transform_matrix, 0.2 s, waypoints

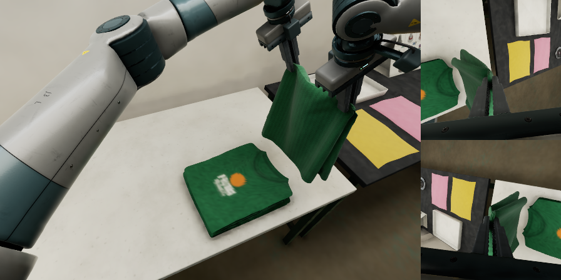R 537 -334 419, 23 -44 -87, -35 80 -50, 8. L 723 -253 420, 16 -47 -87, 35 -79 50, 8. Base. Head 0 48. Camera 136 -3 738, 67 0 -75, 0 -100 0
right matrix: -0.910 -0.345 0.228 0.537 -0.413 0.796 -0.442 -0.334 -0.029 -0.497 -0.867 0.419; gripper: 0.008
left matrix: 0.924 0.346 0.164 0.723 0.381 -0.795 -0.472 -0.253 -0.033 0.499 -0.866 0.420; gripper: 0.008
base: 0.000 0.000 0.000
head: 0.001 0.838

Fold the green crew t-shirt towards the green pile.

right matrix: -0.918 -0.339 0.208 0.532 -0.397 0.794 -0.460 -0.340 -0.010 -0.505 -0.863 0.418; gripper: 0.007
left matrix: 0.919 0.343 0.195 0.731 0.395 -0.791 -0.468 -0.253 -0.006 0.507 -0.862 0.419; gripper: 0.007
